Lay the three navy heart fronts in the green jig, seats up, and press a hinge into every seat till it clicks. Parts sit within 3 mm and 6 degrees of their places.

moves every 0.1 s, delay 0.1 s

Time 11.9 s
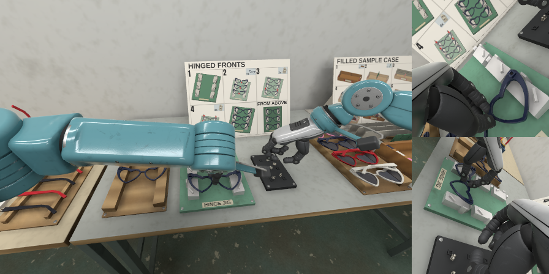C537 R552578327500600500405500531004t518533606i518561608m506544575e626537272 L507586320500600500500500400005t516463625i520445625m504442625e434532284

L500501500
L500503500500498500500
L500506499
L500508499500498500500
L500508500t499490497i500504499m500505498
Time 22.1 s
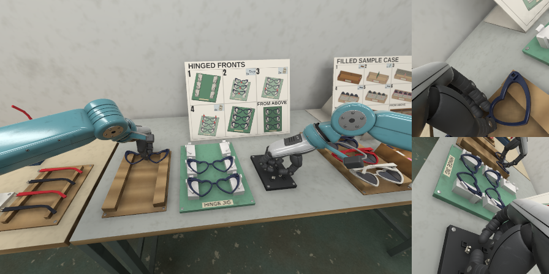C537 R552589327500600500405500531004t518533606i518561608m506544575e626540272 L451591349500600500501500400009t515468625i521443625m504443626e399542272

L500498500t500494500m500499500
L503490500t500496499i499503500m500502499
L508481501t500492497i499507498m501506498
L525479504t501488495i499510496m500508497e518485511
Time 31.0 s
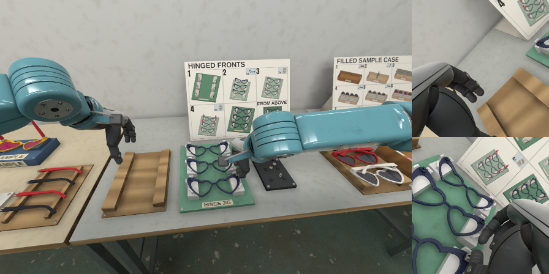C537 R524586327500600500493500600004t518533606i518561608m506544572e599533298 L446568331500600499504499400070t515496624i521410626m504410626e389530262

hold
R499502500
R498503500
R498505500
R500508499
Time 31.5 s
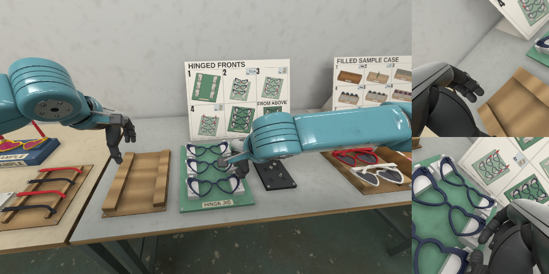C537 R523587327500600500493500600004t518533606i518561608m506543574e599533299 L446568331500600499504499400070t515496624i521410626m504410626e389530262

R500511497
R501516495
R501515496
Rt501496505
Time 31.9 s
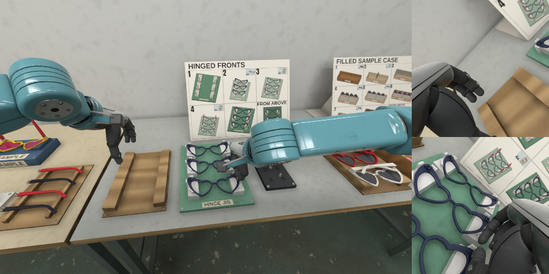C537 R523589327499600501493499600001t517536602i518561608m506543574e599535299 L446568331500600499504499400070t515496624i521410626m504410626e389531262

R501511500t501494507
Rt501493508
R501509501t501492509
R501501503t501491510e499496500
R501494505t502491510
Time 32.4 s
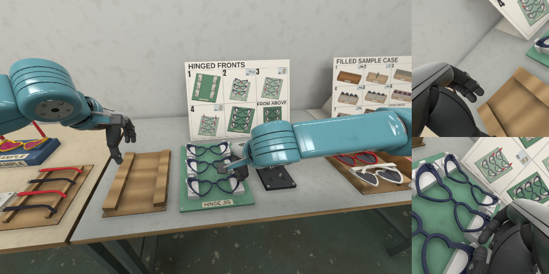C537 R523589326499600501493499600000t517537602i518561608m506543574e599535299 L446569331500600499504499400070t515496624i521410626m504410626e389531262

R500494503t501491508
R500497501t500496502
R503494502t500500499i500499500
R509490505t500501499
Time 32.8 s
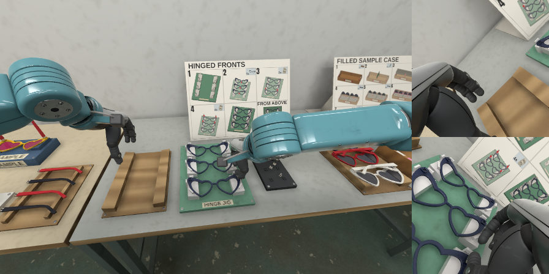C537 R523587327500600500493500600007t518530610i518561608m506543574e599533299 L446568331500600499504499400070t515496624i521410626m504410626e389530262

R522489512500501500500t500503498
R535493519t500503498
R542497523500502500500
R544500523e530505475
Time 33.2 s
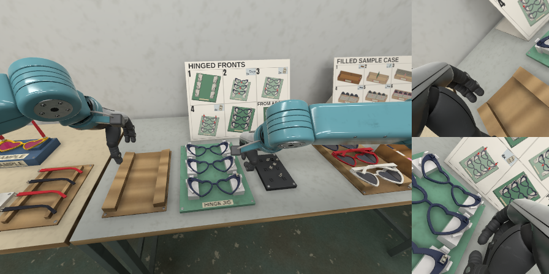C537 R532583332500600500494500600005t518532608i518560608m506543574e606532294 L446568331500600499504499400070t515496624i521410626m504410626e389530262

R543506523e524505477
R539511521500501500500e520507480
R527515515500502500500e513507487
R515516508
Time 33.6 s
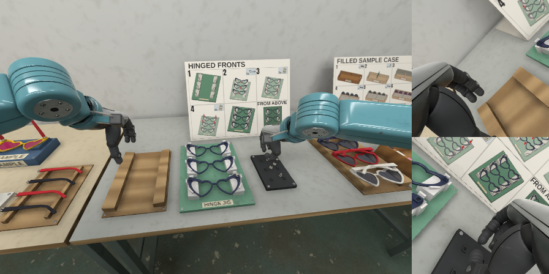C537 R550585342500600500496500600003t518533607i518560608m506543574e617535284 L446568330500600499504499400070t515496624i521410626m504410626e389530262

R506511503
R502504501
hold
hold
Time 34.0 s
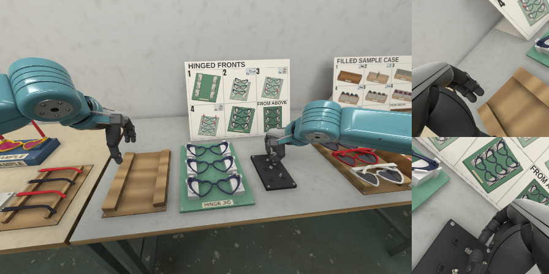C537 R554589344500600500497500600003t518533607i518560608m506543574e618537282 L446568331500600499504499400070t515496624i521410626m504410626e389530262

R498503501501501500500
R497507502
R498508501
R500507501
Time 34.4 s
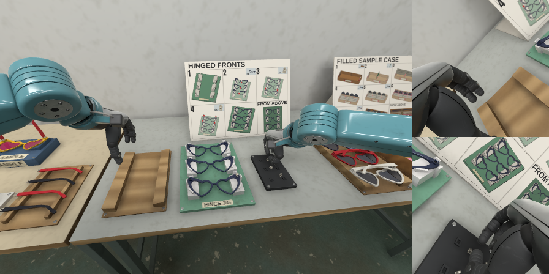C537 R553591344500600500498500600003t518533607i518560608m506543574e618537283 L446568331500600499504499400070t515496624i521410626m504410626e389530262

R500505500
R500504500t499502499i500497500
Rt499504499i500495500
R500502500
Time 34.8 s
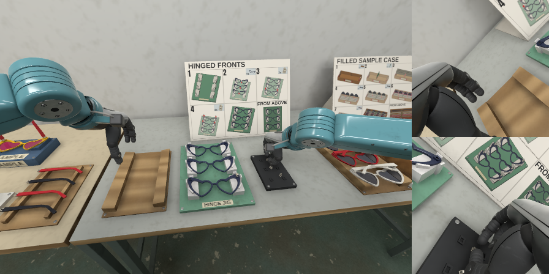C537 R553593344500600501498499600000t517535606i518558608m506543574e618538283 L446568331500600499504499400070t515496624i521410626m504410626e389530262

Rt500503500i500495500
Ri501495500
Rt500502500
Rt500498499i500499499
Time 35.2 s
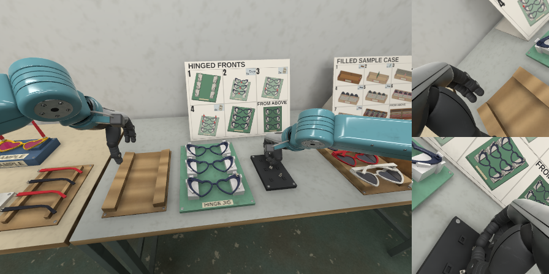C537 R553593344500600501498499600000t517537607i519553609m506543574e618538283 L446568331500600499504499400070t515496624i521410626m504410626e389530262

Rt500500498i500498498m500500499
Rt501502498i501497498m500500497
Ri501497498
R500498500t501503499i501496498m500500497
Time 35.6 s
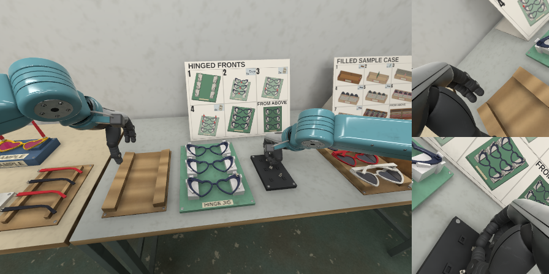C537 R553594344500600501498499600000t518537605i520552607m506544572e618538283 L446568331500600499504499400070t515496624i521410626m504410626e389530262

R498491500500497500500t500504499m500500497
R496483499500493500500i500495498m500500497
R490479496500488500500t500506498i500495497m500500497
R484479493500484500500i501494497m500500497
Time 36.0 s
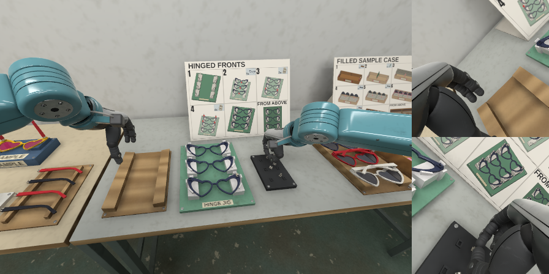C537 R551588344500600501488499599000t517537606i519552608m507544568e618537282 L446568331500600499504499400070t515496624i521410626m504410626e389530262

R478484491500481500500t501506497m500500497
R474490490500481500500
R472496490499481500500i501494496m500500497
R471499489499481500500e491494509
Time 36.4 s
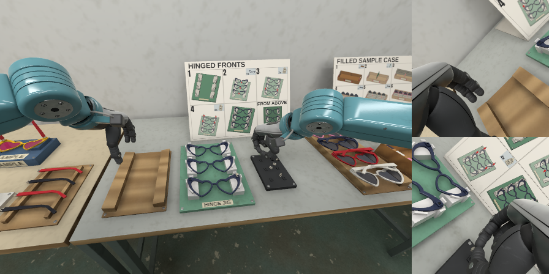C537 R541583340500600500461500592000t518537606i520552608m507544565e616535285 L446568331500600499504499400070t515496624i521410626m504410626e389530262

R471500489500481500500
R472499489500481501500m500501499
R472500489500481501500
R472501489500481500500
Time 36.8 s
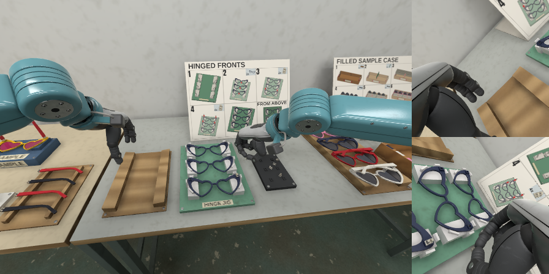C537 R528583335500600500437500578000t518537606i520552608m507544563e612534289 L446569331500600499504499400070t515496624i521410626m504410626e389531262

R472501489500482500500
R472500489500482500500
R472499489500481500500
R471500489499481501500
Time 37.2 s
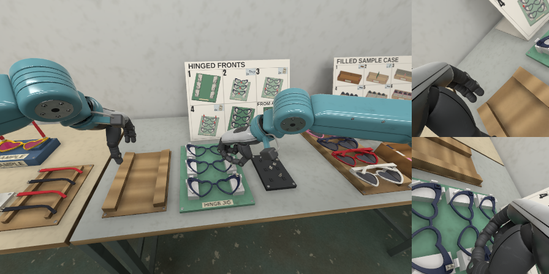C537 R518583331501600501420500561000t518537606i520552608m507545563e607534293 L446569331500600499504499400070t515496624i521410626m504410626e389531262

R471500489499481501500e481498513
R472500489500481500500
R472500489500481500500
R472501489500481501500
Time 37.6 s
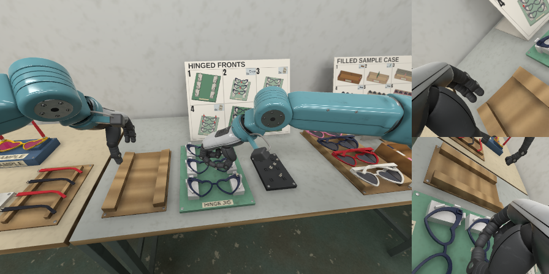C537 R504583325500600500405500533000t518537606i520552608m507545563e597533300 L446568330500600499504499400070t515496624i521410626m504410626e389530262

R472502489500482501500
R472504489500482500500
R476507491500481500500
R482509493500482500500
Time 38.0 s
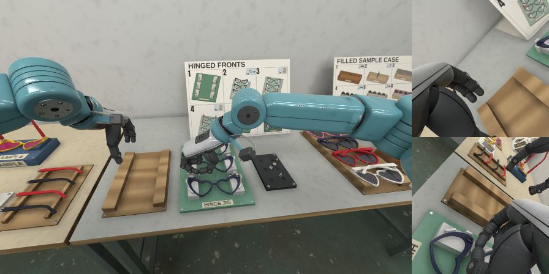C537 R494584321500600500400500509000t518537606i520552608m507545563e589535304 L446568330500600499504499400070t515496624i521410626m504410626e389530262

R490507496500489501500e489504504
hold
hold
hold
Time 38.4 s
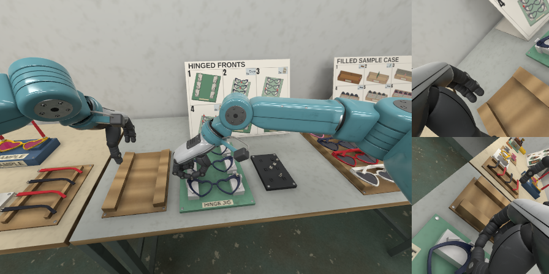C537 R490586320499600500400499496000t518537606i520552608m507545563e584537306 L446568331500600499504499400070t515496624i521410626m504410626e389530262

hold
hold
R501500500500500499500
hold
hold
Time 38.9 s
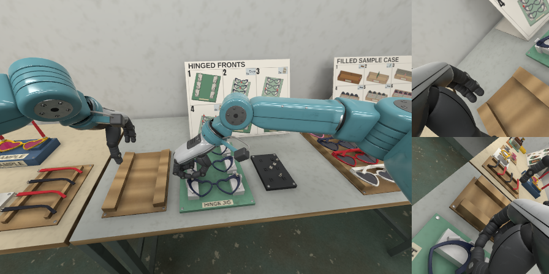C537 R491586320500600500400500496000t518537606i520552608m507545563e584537306 L446568331500600499504499400070t515496624i521410626m504410626e389530262

hold
R497501503499501503500
R495502505497502506500
R496503504
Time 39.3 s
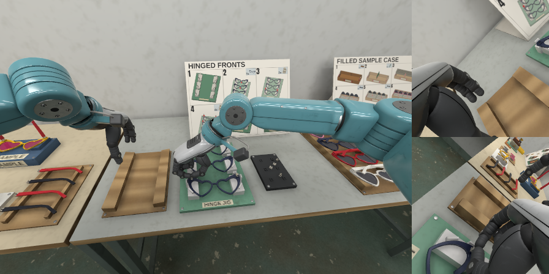C537 R490586321497600499400497497000t518537606i520552608m507545563e584538306 L446568331500600499504499400070t515496624i521410626m504410626e389530262

R499502501
R500503500
R500503500
R500503500
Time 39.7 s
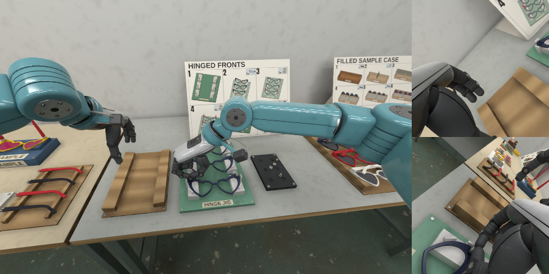C537 R489588321495600497400495498000t518537606i520552608m507545563e584540306 L446568331500600499504499400070t515496624i521410626m504410626e389530262

R500502500t500505498i500496497
Rt500502499i500498499
R500500500t500499500i500501500
Rt500498500i500501500
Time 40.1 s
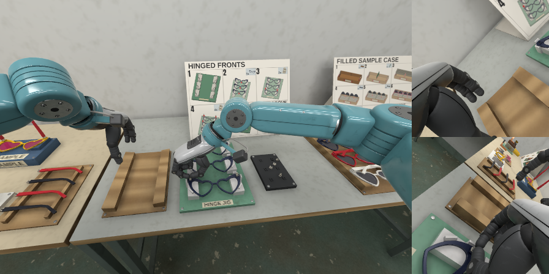C537 R489588321495600497400495498000t518537606i519552608m507545563e584540306 L446568331500600499504499400070t515496624i521410626m504410626e389530262

R500499500t500497500i500502500
R500496500t500495500i499507500m500499503
R499494500t500497500i499507500m500499506
R496496500501500497500t500500501m500500506
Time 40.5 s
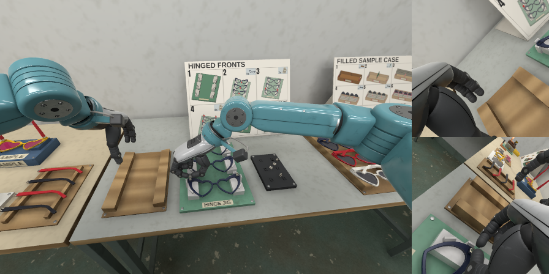C537 R489587321495600497400495498002t517533606i519557608m507544564e584540306 L446568331500600499504499400070t515496624i521410626m504410626e389530262

R493499500503500495500t500501500m500500506
R494500500503500496500t500501500m500500506
R498500500m500499504
Rm500500502
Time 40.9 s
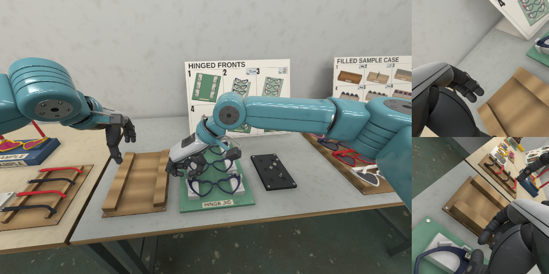C537 R487586322500600500400500498003t517534606i518560608m507543573e581538307 L446568331500600499504499400070t515496624i521410626m504410626e389530262

hold
Rm500501501
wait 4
R499501498
R498503497
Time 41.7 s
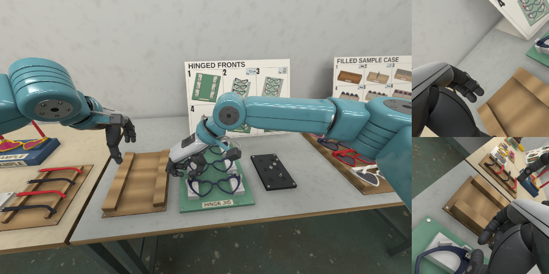C537 R487586321500600500400500498003t517534606i518560608m507544574e581538307 L446568331500600499504499400070t515496624i521410626m504410626e389530262

R499505498499500499500
R501507500
R504511500
R505516500
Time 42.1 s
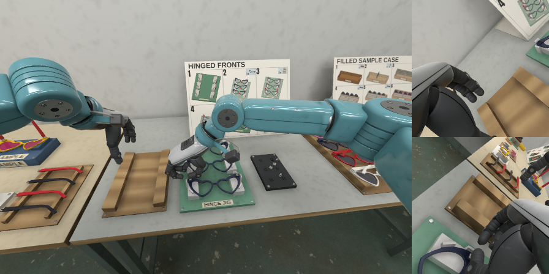C537 R487588321500600500400500498002t517535604i518560608m507544574e581539307 L446568331500600499504499400070t515496624i521410626m504410626e389530262

R504515500500500500500
hold
Rt501496506
Rt501495507
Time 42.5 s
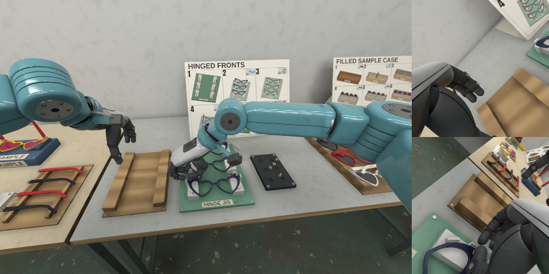C537 R488589321500600501400500498000t517537601i518560608m507544574e581539307 L446569331500600499504499400070t515496624i521410626m504410626e389531262

R500510500t501494508
R498502500t500493508
R495494500t500492509
R496494500t500492508
R500496500
